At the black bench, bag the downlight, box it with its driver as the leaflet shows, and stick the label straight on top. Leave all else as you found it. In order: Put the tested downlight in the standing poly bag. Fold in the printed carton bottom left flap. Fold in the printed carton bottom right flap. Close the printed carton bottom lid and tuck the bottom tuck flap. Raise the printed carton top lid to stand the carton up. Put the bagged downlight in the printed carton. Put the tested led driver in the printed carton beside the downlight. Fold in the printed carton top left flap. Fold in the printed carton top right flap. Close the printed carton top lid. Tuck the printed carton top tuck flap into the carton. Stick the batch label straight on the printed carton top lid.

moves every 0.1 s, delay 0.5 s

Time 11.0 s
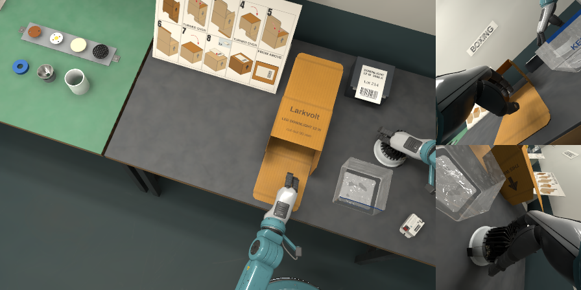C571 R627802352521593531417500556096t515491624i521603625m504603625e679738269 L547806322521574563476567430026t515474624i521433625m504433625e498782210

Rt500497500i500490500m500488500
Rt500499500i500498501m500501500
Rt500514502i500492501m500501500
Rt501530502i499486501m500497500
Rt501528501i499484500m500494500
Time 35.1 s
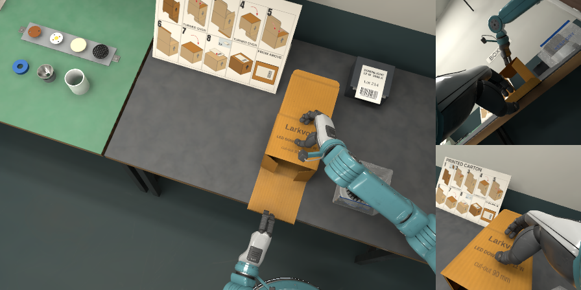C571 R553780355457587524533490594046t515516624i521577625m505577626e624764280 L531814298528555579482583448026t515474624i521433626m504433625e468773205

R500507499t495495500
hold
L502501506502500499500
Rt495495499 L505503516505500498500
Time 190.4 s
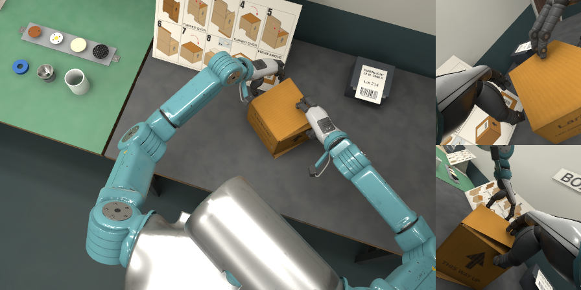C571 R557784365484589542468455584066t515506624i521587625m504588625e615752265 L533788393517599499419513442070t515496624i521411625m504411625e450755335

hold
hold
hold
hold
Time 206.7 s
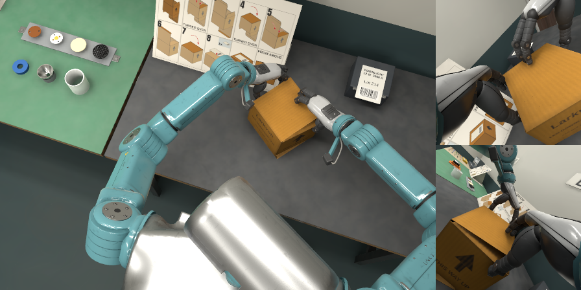C571 R558783370478591535450459576080t516489623i521583625m505585625e620734277 L535788390518598498418514444070t515496624i521410626m504411625e451756334

hold
hold
hold
hold
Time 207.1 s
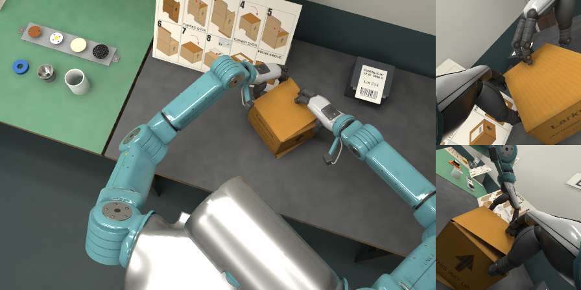C571 R558783370478591535450459576080t516489623i521583625m505585625e620734277 L535788390518598498418514444070t515496624i521411625m504411625e451756334

hold
hold
hold
hold
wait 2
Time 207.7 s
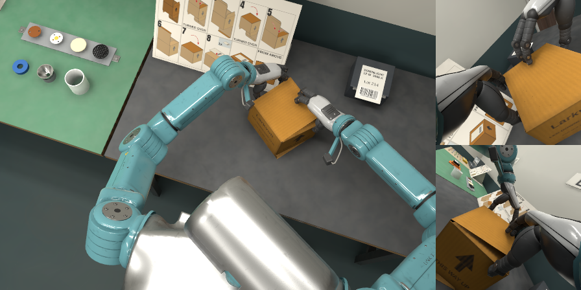C571 R558783370478591535450459576080t516489623i521583625m505585625e620734277 L535788390518598498418514444070t515496624i521411625m504411625e451756334

hold
hold
hold
hold
Li510503500
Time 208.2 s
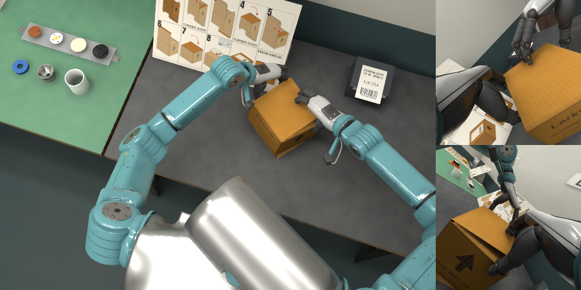C571 R558783370478591535450459576080t516489623i521583625m505585625e620734277 L535788390518598498418514444070t515496624i521411625m504411625e451756334

hold
hold
hold
hold
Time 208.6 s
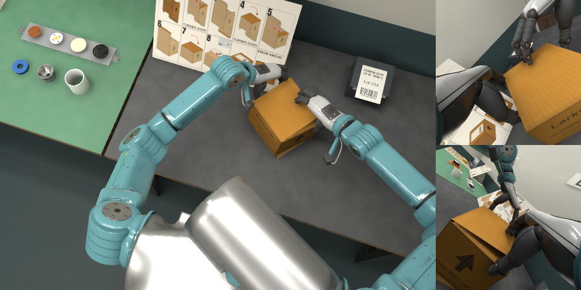C571 R558783370478591535450459576080t516489623i521583625m505585625e620734277 L535788390518598498418514444070t515496624i521411625m504411625e451756334

Li510502501
hold
hold
hold
hold
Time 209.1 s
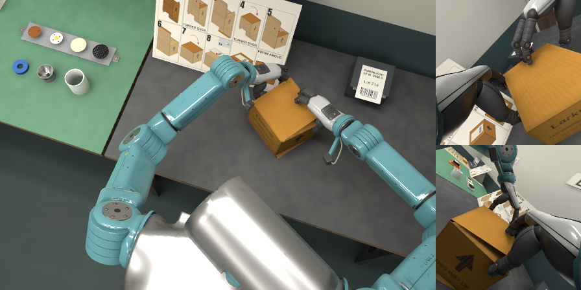C571 R558783370478591535450459576080t516489623i521583625m505585625e620734277 L535788390518598498418514444070t515496624i521411625m504411625e451756334

hold
Li510504500
hold
hold
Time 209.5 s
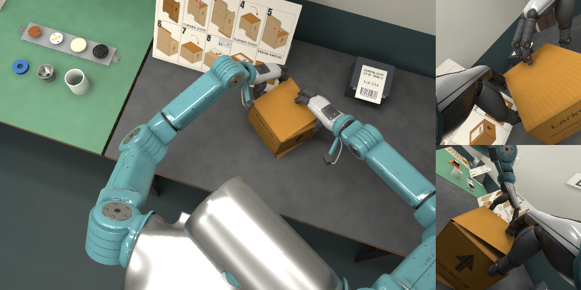C571 R558783370478591535450459576080t516489623i521583625m505585625e620734277 L535788390518598498418514444070t515496624i521410626m504411625e451756334

hold
hold
hold
hold
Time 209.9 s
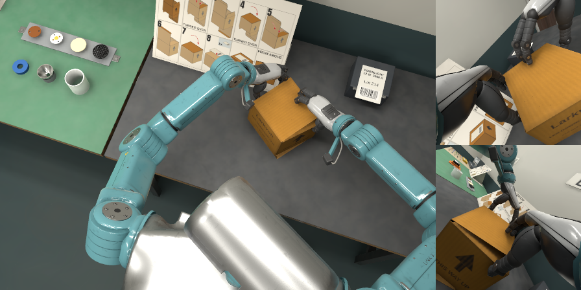C571 R558783370478591535450459576080t516489623i521583625m505585625e620734277 L535788390518598498418514444070t515496624i521411626m504411625e451756334

hold
Li509503500
hold
hold
hold
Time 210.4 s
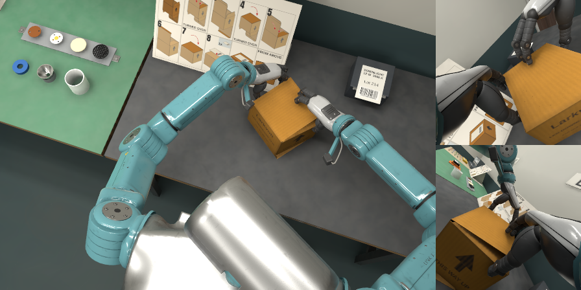C571 R558783370478591535450459576080t516489623i521583625m505585625e620734277 L535788390518598498418514444070t515496624i521411625m504411625e451756334

hold
hold
hold
Li510503500
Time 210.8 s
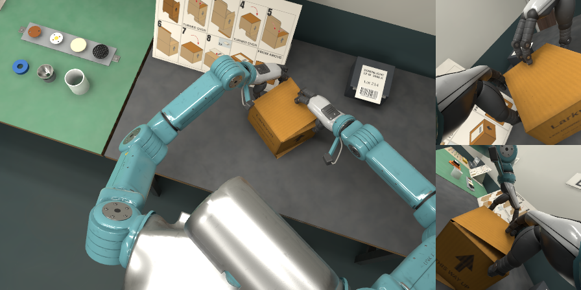C571 R558783370478591535450459576080t516489623i521583625m505585625e620734277 L535788390518598498418514444070t515496624i521411625m504411625e451756334

hold
hold
hold
Li510502501
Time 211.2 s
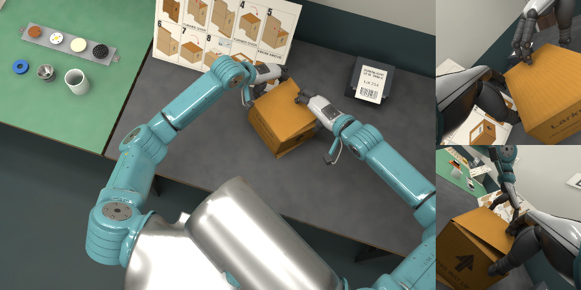C571 R558783370478591535450459576080t516489623i521583625m505585625e620734277 L535788390518598498418514444070t515496624i521411625m504411625e451756334

hold
hold
hold
hold
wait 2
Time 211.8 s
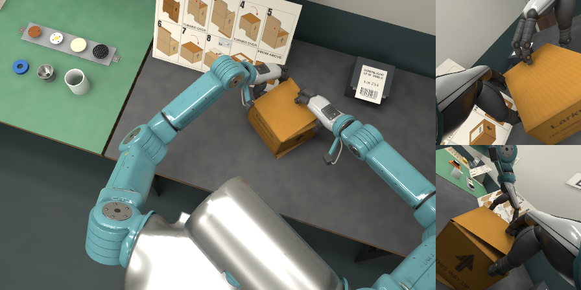C571 R558783370478591535450459576080t516489623i521583625m505585625e620734277 L535788390518598498418514444070t515496624i521411625m504411625e451756334

Li510504500
hold
hold
R493502506503499503500 L510503486
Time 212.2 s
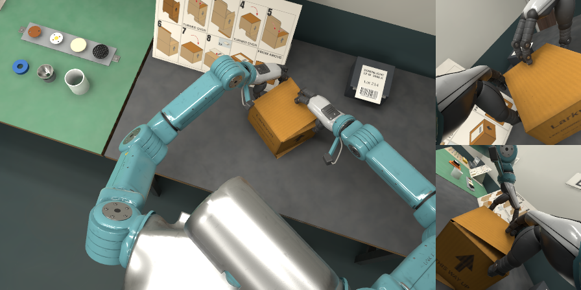C571 R558783370478591535450459576080t516489623i521583625m505585625e620734277 L535788390518598498418514444070t515496624i521410626m504411625e451756334

R493502506504499503500
R492501507505499504500 L511503485
R492501507506499504500 L512503485
R492501507506499504500 L512503485t500500501
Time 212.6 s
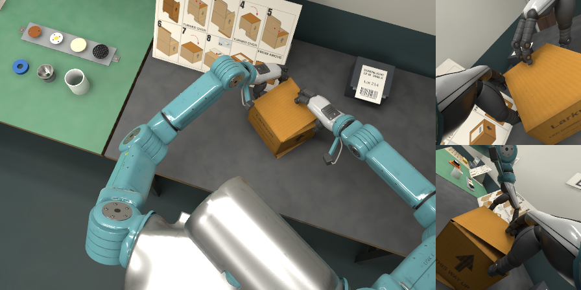C571 R558783370478591535450459576080t516489623i521583625m505585625e620734277 L535788390518598498418514444070t515496624i521411625m504411625e451756334

R491501508506499504500 L511503485
hold
hold
hold
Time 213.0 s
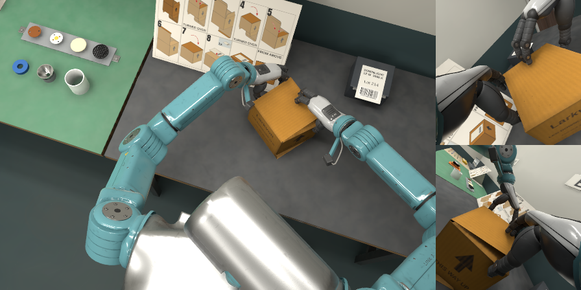C571 R558783370476590536450457575081t516487622i521583625m505585625e620734276 L535788390518598498418514444070t515496624i521411625m504411625e451756334

hold
hold
Lt501500499
hold
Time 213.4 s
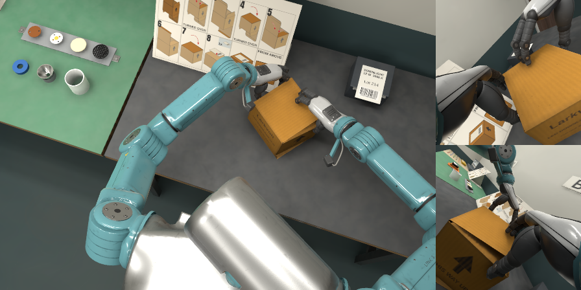C571 R558782370476590537450456575083t516486622i521583625m505585625e620735276 L535787389518598498418514444070t514496625i521411625m504411625e451756334

hold
hold
Li509504501
Lt502500500
hold
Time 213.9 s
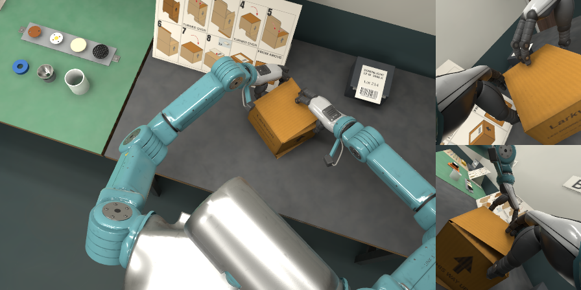C571 R558782370476590537450456575083t516486622i521583625m505585625e620735276 L535787389518598498418514444070t515495624i521410625m504411625e451756334

hold
Lt502500501
hold
Li510505501
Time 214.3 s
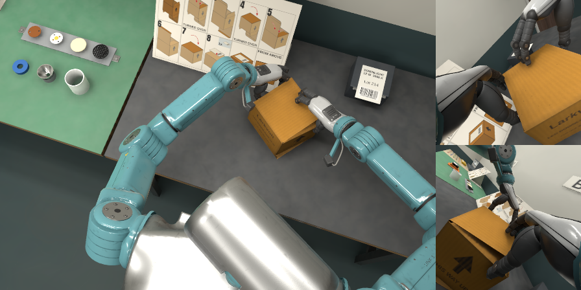C571 R558782370476590537450456575083t516486622i521583625m505585625e620735276 L535787389518598498418514444070t515496624i521410625m504411625e451756334

Lt502500500
hold
Li509506500
hold
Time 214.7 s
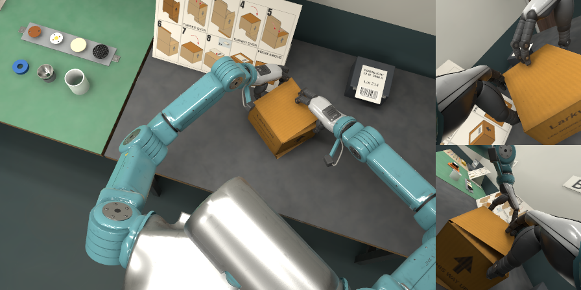C571 R558782370476590537450456575083t516486622i521583625m505586625e620735276 L535787389518598498418514444070t515496625i521410626m504411625e451756334

hold
hold
hold
hold
hold
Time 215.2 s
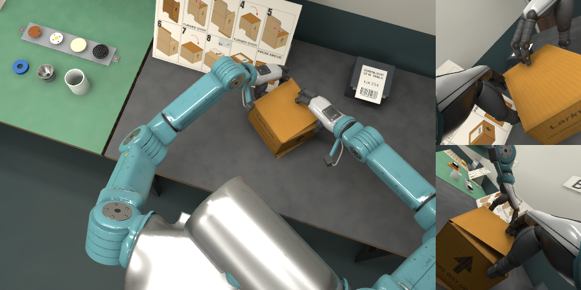C571 R558782370476590537450456575083t516486622i521583625m505586625e620735276 L535787389518598498418514444070t515496624i521411626m504411625e451756334

hold
Li510504500
hold
Lt502500500
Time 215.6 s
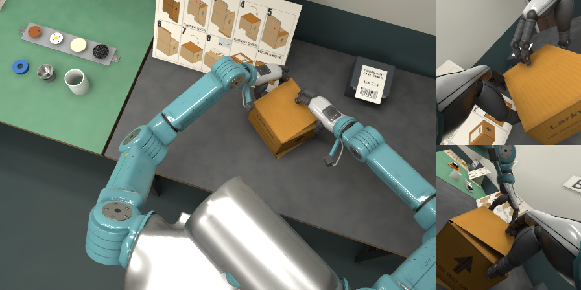C571 R558782370476590537450456575083t516486622i521583625m505586625e620735276 L535787389518598498418514444070t515496624i521411625m504411625e451756334

Li510503500
Rt499526503
hold
Li510503501
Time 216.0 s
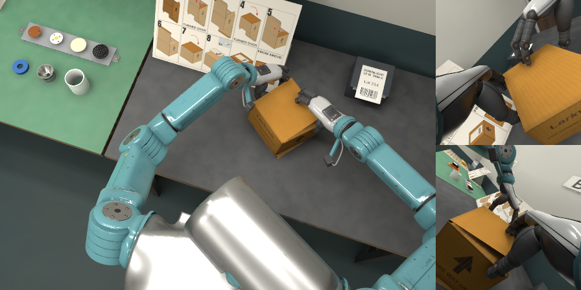C571 R558782370476590537450456575084t516485622i521583625m505586625e620734276 L535787389518598498418514444070t515496624i521411625m504411625e451756334

hold
hold
hold
hold
hold
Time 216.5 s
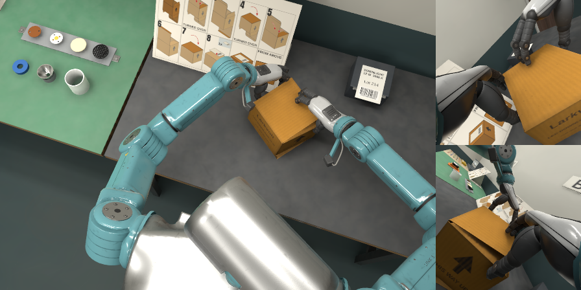C571 R558782370476590537450456575084t516485622i521583625m505586625e620735276 L535787389518598498418514444070t515496624i521411625m504411625e451756334

hold
hold
Li510505500
hold
Lt503500500
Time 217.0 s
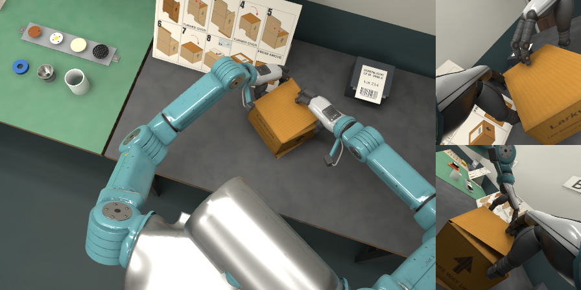C571 R558782370476590537450456575084t516485622i521583625m505586625e620734276 L535787389518598498418514444070t515496624i521410625m504411625e451756334

hold
hold
hold
Lt502500500
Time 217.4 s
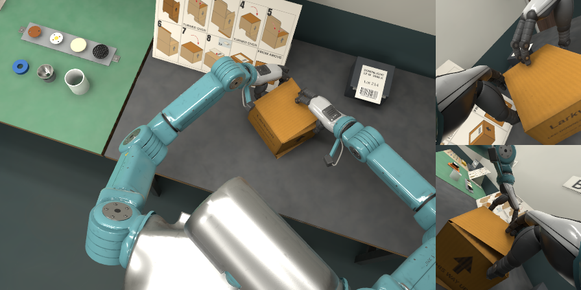C571 R558782370476590537450456575084t516485622i521583625m505586625e620734276 L535787389518598498418514444070t515496624i521411625m504411625e451756334

Li510503501
hold
hold
hold
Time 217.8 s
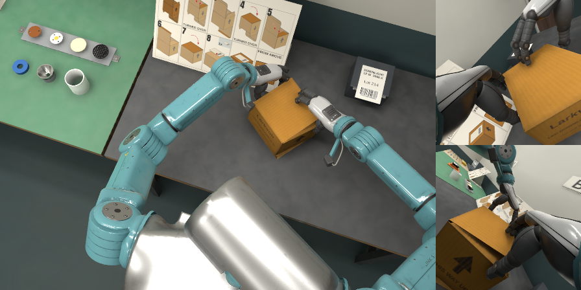C571 R558782370476590537450456575084t516485622i521583625m505586625e620734276 L535787389518598498418514444070t515496624i521411625m504411625e451756334

hold
hold
hold
Lt502500501i509505500
hold
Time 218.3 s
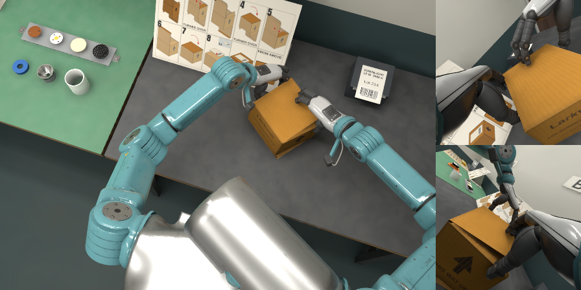C571 R558782370476590537450456575084t516485622i521583625m505586625e620734276 L535787389518598498418514444070t515496624i521410626m504411625e451756334

hold
hold
Lt502500500
hold
hold
